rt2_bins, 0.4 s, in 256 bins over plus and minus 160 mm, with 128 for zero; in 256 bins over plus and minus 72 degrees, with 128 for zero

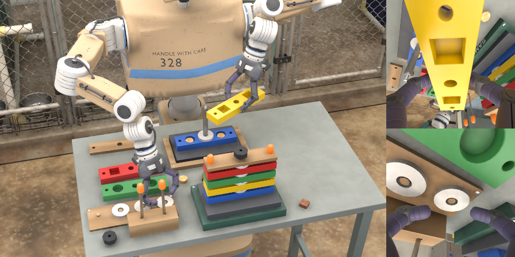R 545 -178 888, 37 21 -91, -50 86 0, 49, tips 0 -33 130, 0 32 131. L 377 85 1076, 19 -36 -92, 88 47 0, 43, tips 0 30 145, 0 -30 146. Base. Camera 1748 -357 2168, -75 17 -64, 22 97 -1

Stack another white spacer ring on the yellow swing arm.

0 128 128 128 128 128 128 155 128 128 128 128 128 128 101 90 130 129 128 101 197 128 128 128 128 128 128 128 128 128
